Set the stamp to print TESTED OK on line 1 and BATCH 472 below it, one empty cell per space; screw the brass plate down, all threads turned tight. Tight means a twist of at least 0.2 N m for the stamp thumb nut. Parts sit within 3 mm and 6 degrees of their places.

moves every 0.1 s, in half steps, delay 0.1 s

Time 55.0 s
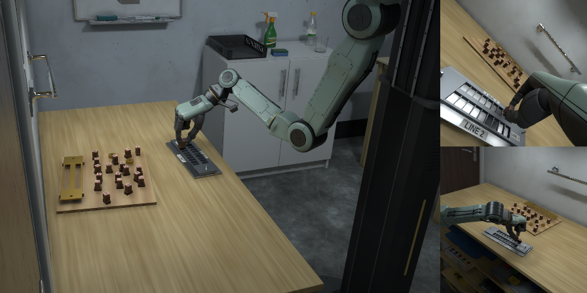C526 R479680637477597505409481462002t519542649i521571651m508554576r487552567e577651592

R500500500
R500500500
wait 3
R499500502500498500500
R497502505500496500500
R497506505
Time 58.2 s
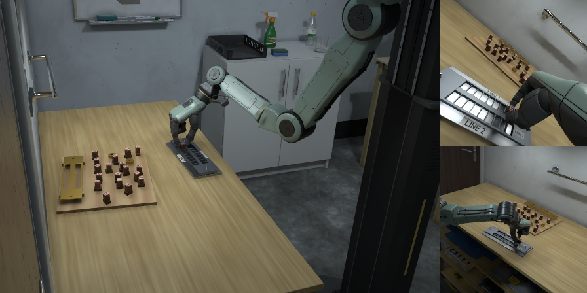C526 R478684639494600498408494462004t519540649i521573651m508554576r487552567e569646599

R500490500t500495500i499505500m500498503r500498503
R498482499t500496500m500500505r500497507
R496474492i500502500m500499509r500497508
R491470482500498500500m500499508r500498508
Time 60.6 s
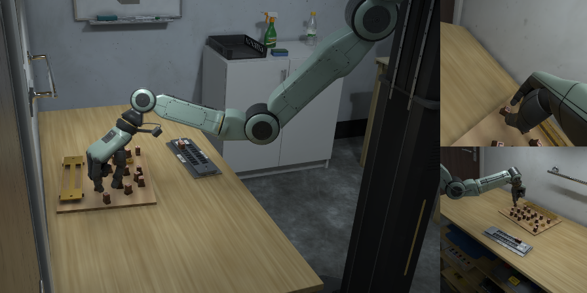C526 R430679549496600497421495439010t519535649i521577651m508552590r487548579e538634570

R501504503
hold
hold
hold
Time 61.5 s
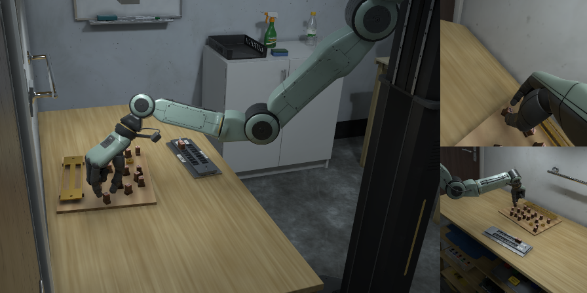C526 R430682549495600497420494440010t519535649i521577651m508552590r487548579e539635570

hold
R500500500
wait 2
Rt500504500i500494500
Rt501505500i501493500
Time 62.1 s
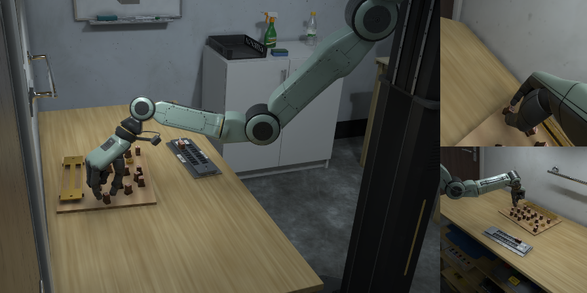C526 R429683549495600497420494440010t519535649i521577651m508552590r487548579e539635570

Rt501505500i501493500
Rt500505500i501493500
Rt500501500i500497499
Rt500505498i501493497m500500498r500500499
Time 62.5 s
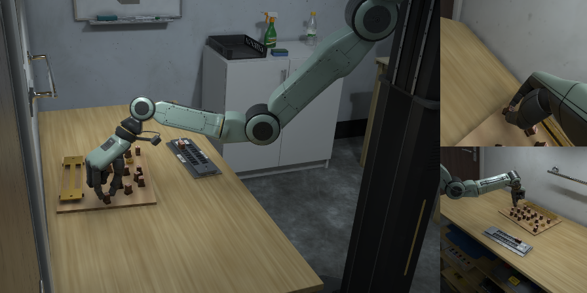C526 R429683549495600497420494440003t520540649i521571651m508552590r487548579e539635570

Rt501508497i501491496m500499496r500500496
hold
R500492500t501509498i501492498m500500496r500500496
R500474500t501508498m500500496r500500497
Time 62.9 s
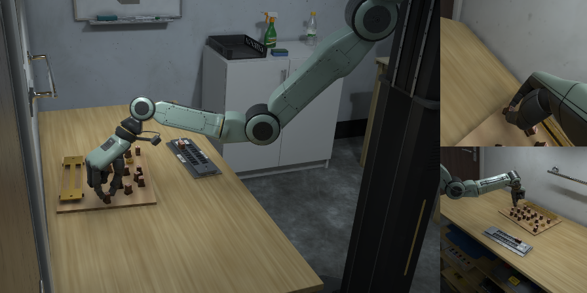C526 R429683549495600497420494440002t519540648i522569650m508552586r487548576e539635570

R502460501500514500500m500500496r500500497
R506456502500540500500m500500496r500501497
R515466503500558500500m500500496r500501497
R524478504500562500500
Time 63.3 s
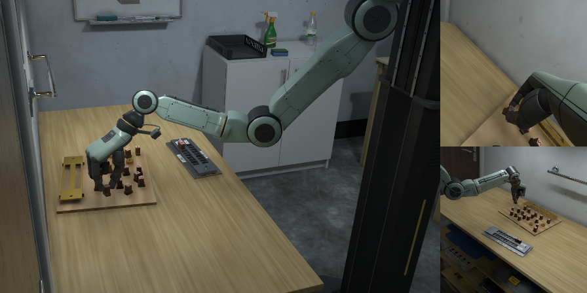C526 R430676549495600498413494452002t519540649i521569650m508552582r487548572e542637568

R529492507500564500500m500500496r500501497
R526512508500566500500
R520528506502562501500
R512538503503548499500m500502499r500502499
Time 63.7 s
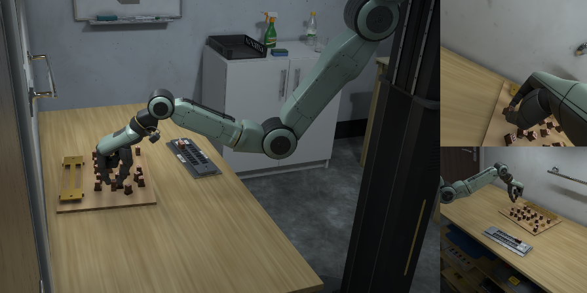C526 R435674551494600499400494498002t519540649i521569650m508552577r487550569e551643563

R504542498503534499500
R501534498501518498500
R500520500
R500510500
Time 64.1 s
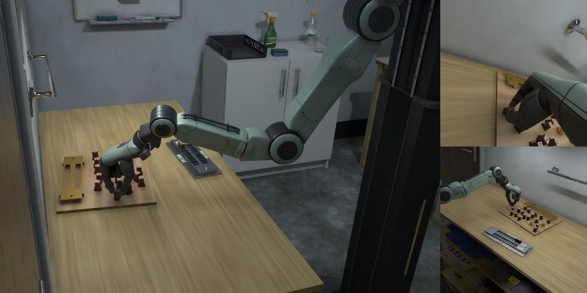C526 R437682551495600502403494525003t519540649i521569650m508554576r487552568e554644560

R500506500
hold
hold
hold
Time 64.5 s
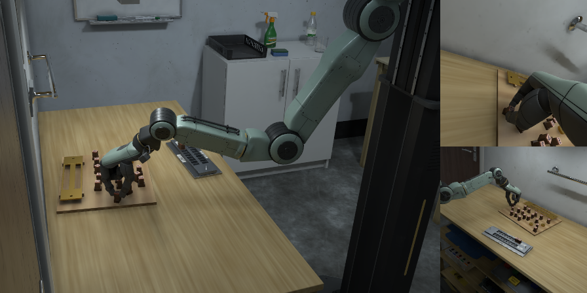C526 R437684551495600502403494525003t519540649i521569650m508554576r487552568e554644560

Rt501504499i501496499
Rt500501500i500499500
Rt500499500i500501500
hold
Rt500499500i500501500
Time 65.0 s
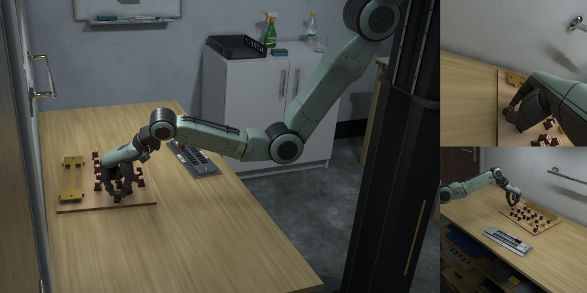C526 R437683551495600502403494525004t519539649i521570651m508554576r487552568e554644560

Rt500499500i500501500
Rt500495500i499505500
Ri499506499m500498504r500498505
Rt500497500m500499504r500497508
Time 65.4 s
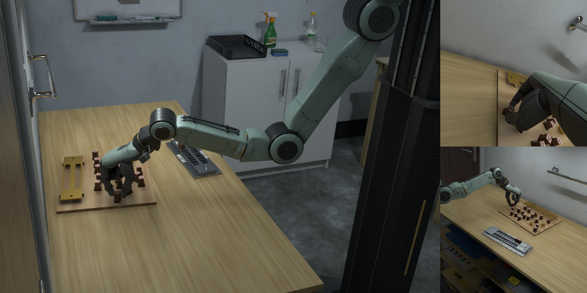C526 R437684551495600502403494525007t519537649i521572651m508554576r487552568e554644560

Rt501500500m500499508r500497508
R502494501500498500500t500502500m500500505r500499506
R502480501500494500500m500500503r500500504
R500474500499480502500t500501500i500499500m499500503r500500503
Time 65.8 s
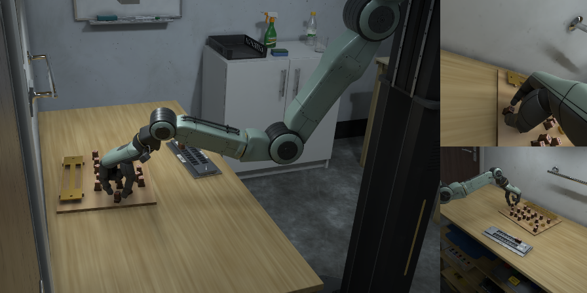C526 R437683551495600502403494524011t520535649i521577650m508553583r487548577e554644560

R500478500500458500500
R502488501500442500500
R499490502499438502500m500500503
R499490502500436500500
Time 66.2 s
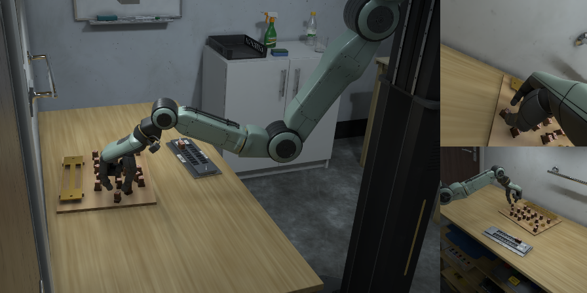C526 R437679551494600501400494496010t519536649i521577650m508552586r487548580e554644563

R499488502500434500500m500500503
R497488501498434499500
R499494502498432499500
R497498501498430499500
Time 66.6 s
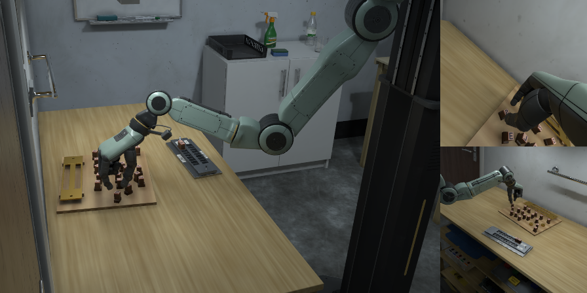C526 R437677551494600498414494449010t519536649i521577650m508552589r487548580e547641569

R498502499498432499500
R500506500498438499500
R499508502498442499500
R499508502498450499500
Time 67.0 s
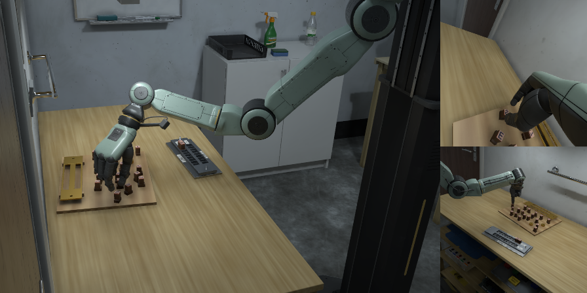C526 R437677551496600495449494414010t519536649i521577650m508552589r487548580e535631574

R500506500498460499500
R501506498500476500500
R500504500
R500504500
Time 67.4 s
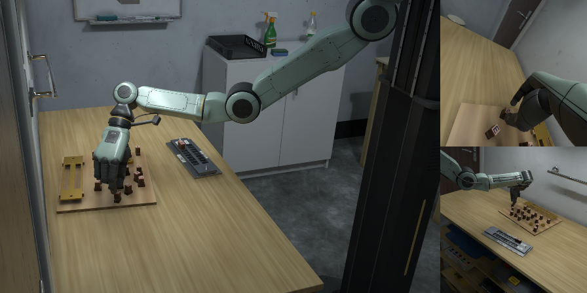C526 R437679551498600494477493403010t519536649i521577650m508552589r487548580e525621576

hold
hold
hold
hold
R501512498500502500500
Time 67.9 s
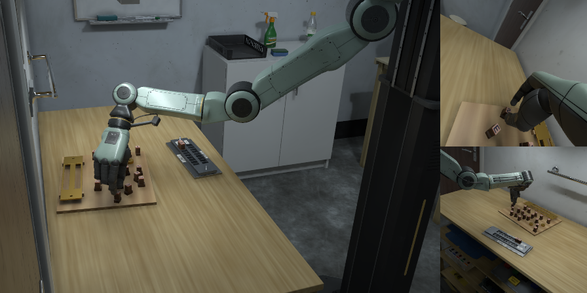C526 R437680551498600494478494403010t519536649i521577650m508552589r487548580e525621576

R501522498501504498500
R501520498
R498510499
R500504500
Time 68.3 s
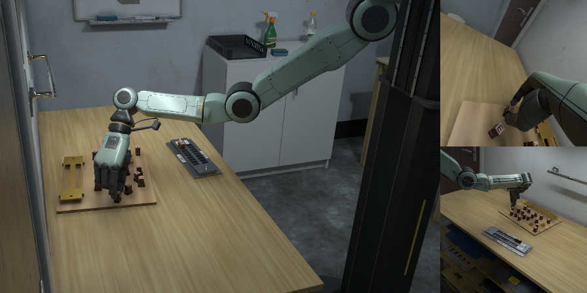C526 R437683551499600494476494403010t519536649i521577650m508552589r487548580e525621576

hold
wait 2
Rt500504500i500497500
Rt500505500i500496500
Rt500505500i500496500
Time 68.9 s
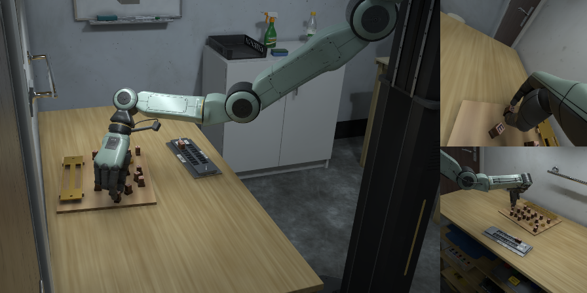C526 R437683551499600494476494403009t519536649i521576650m508552589r487548580e525621576

Rt500505500i501496500
Rt500505500i501496500
Rt500501500i500499500
Rt500504498i500496498m500500499r500500499
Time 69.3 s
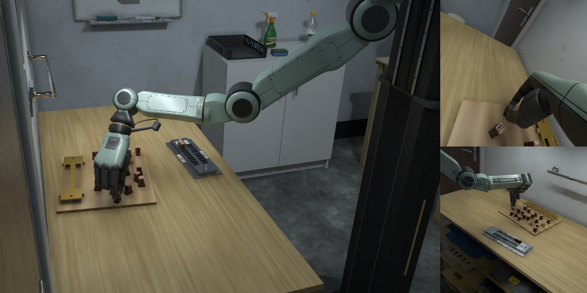C526 R437683551498600494476494403002t520541649i521573650m508552590r487548580e525621576

Rt501507497i501493497m500500496r500500496
R500490500
R500468500499500502500t501508498m500500496r500500496
R508456513498506503500m500500496r500500497
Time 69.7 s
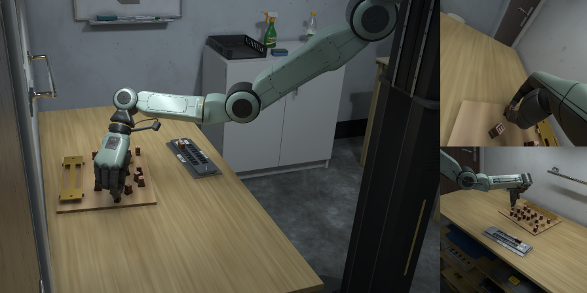C526 R437683551499600494476494403001t520542648i522571649m508553586r487548576e525621576

R522458539498514503500m500500496r500500497
R535464559498520503500t501507498m500500496r500500497
R545474580498524503500i501493498m500500496r500501497
R554486596498530503500
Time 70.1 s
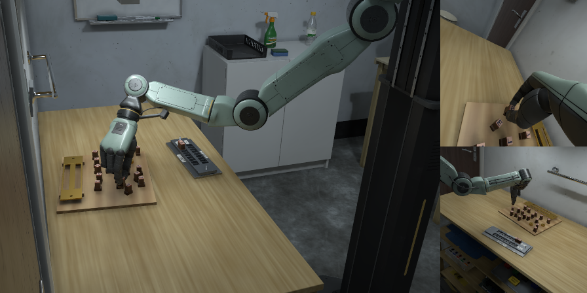C526 R441673558495600493467492406001t520542648i522572650m508553582r487548573e533629579

R559494606498534503500m500500497r500501497
R561498610499536504500m500500497
R561500610499538504500
R562500609498538506500m500501498r500501498
